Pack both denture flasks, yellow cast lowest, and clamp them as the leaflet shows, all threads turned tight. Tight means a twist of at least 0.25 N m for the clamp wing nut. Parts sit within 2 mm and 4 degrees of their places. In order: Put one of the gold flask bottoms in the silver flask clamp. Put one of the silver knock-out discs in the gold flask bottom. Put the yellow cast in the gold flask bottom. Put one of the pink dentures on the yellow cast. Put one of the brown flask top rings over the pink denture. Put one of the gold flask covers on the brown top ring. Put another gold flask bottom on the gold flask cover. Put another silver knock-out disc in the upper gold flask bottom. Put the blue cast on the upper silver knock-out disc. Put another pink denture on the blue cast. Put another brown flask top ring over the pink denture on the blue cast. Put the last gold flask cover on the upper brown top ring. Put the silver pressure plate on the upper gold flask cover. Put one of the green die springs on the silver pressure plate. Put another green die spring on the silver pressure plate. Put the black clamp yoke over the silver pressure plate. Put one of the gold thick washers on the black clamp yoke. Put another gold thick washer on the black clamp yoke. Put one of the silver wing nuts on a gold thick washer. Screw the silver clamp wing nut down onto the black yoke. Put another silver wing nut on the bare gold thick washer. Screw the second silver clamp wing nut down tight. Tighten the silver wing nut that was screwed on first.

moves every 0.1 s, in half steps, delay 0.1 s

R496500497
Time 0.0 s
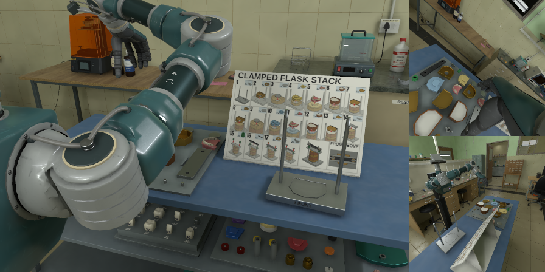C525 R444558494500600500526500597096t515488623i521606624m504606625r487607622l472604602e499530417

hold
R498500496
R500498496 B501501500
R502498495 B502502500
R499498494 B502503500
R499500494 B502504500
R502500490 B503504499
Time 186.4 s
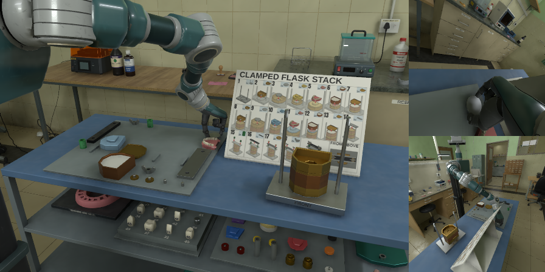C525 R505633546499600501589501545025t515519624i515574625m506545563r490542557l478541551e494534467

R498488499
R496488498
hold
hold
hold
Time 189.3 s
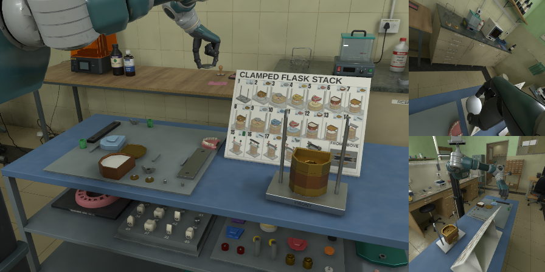C525 R500564547500600501589499545025t515519624i515574625m506545563r490542556l478542551e504498459

R568438446500502500500
R584470434500502500500
R593494425
R590498423e544510417
R582498419e538510414
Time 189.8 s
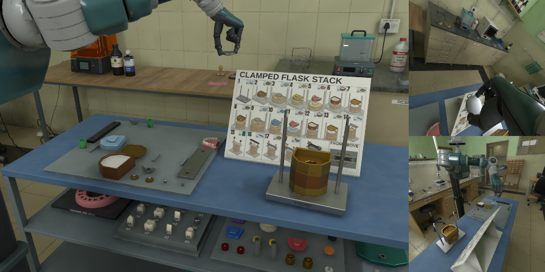C525 R519554533500600500590500544025t515519624i515574625m506545563r490542556l478542551e513494442

R580498416500502500500e534516414
R577498412e530522408
R576498410e526526404
R569498405e520530401
R567500401e514532405
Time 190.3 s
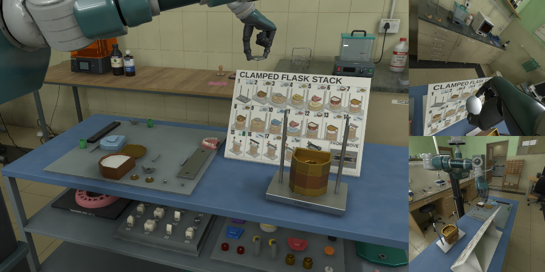C525 R540554511500600501590500543025t515519624i515574625m506545563r490542556l478542551e521498419

R561498398498502499500
R558498397
R554498395
R550498393
R543498390
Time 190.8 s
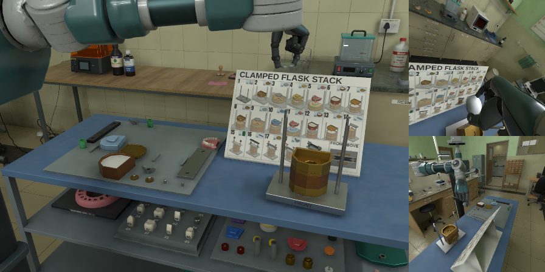C525 R555554486500600500590500543025t515519624i515574625m506545563r490542556l478542551e523508394

R540498388500502500500
R534500386
R530504390
R522530406e466552435
R515562430e468548447
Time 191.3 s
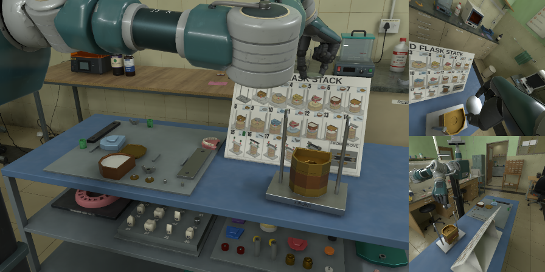C525 R565555458501600500591499542025t515519624i515574625m506545563r490542556l478542551e517522372

R507590461499500502500e478530467
R502602486e487514481
R499608497502500501500e494504490
R498606499502502501500e499498497
R496604498504502502500e506480505
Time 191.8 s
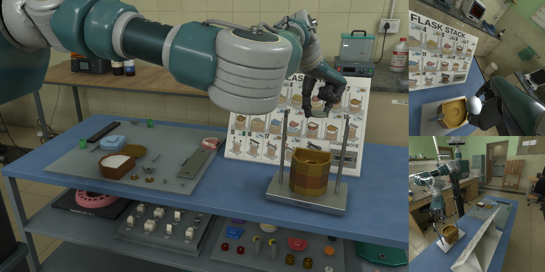C525 R567578451499600501591500542025t515519624i515574625m506545563r490542556l478542551e512528364

R496600498e515464516
R499590497502500501500e519458525
R498570499502500501500e519464529
R497540501
hold
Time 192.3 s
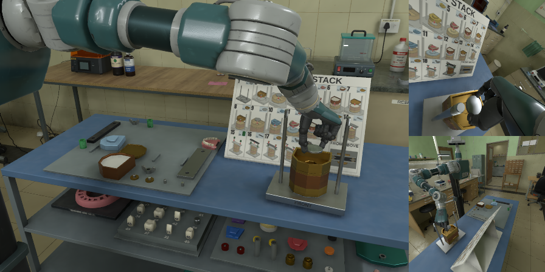C525 R567601451497600502591502541025t515519624i515574625m506545563r490542556l478542551e515521368

hold
R496496498
hold
R498506499
R498518499502498501500e507488512
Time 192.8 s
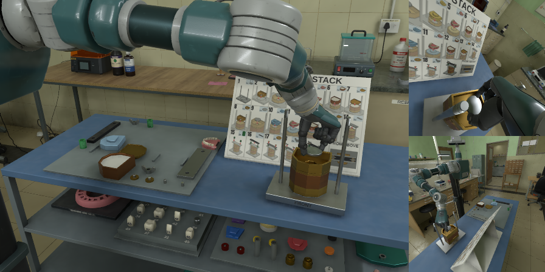C525 R567602451497600502591501541025t515519624i515574625m506545563r490542556l478542551e515520369

R498528499e510486520
R498530499e511488523
R497524501e508492519
R496516500e509494518
R496508498
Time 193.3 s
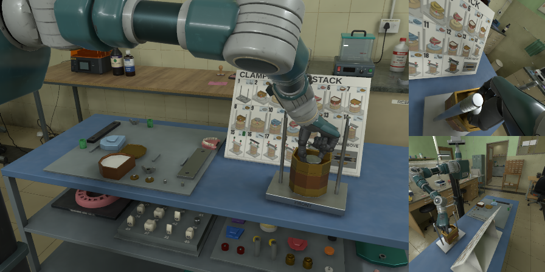C525 R567608451497600503591502542025t515519624i515574625m506545563r490542556l478542551e517518373

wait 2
Rt501509499i501491499r500501500
Rt500503500i500497500
Rt500499500i500501500r500499500
Rt500499500i500502500r500499500
Rt500499500i500503500
R498500499t500498500i500503500
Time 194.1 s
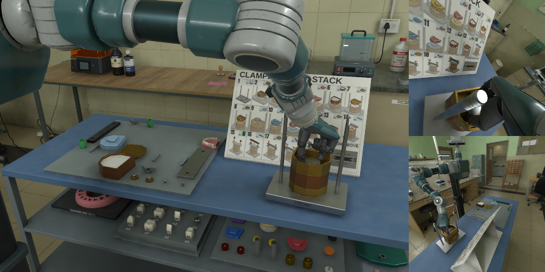C525 R567609451497600503591501542027t515517625i515574625m506545563r490542556l478542551e518517373

Rt500497500i500504500
Ri500505500
Ri500505500
Ri500505500
R497498501i500505500
R497488501497500496500i500505500
R496476503494500493500i500505500
R496478503
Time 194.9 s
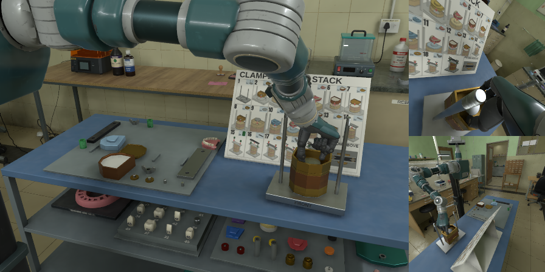C525 R567608451498600502591501542033t515514625i515580625m506545563r490542556l478542551e517518373

Ri500499500m500499504r500500503l500499501
Rt500501500i500497500m500499506r500499504l501497503
Rm500498507r500499503l500499504
Rm500500506r500499506l500499503
Rt500505500i500495500m500500506r500499507l500499506
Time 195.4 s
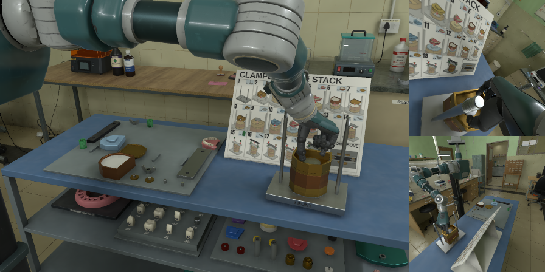C525 R567606451500600501591500542031t515515625i515579625m506543569r490541560l478540554e517518372

Rt500511500i500490500
Rt500512499i500488500
Rt500511499i500489500
Rt500504499i501496499m500501500r500500499
Rt500499500i500499500r499500500
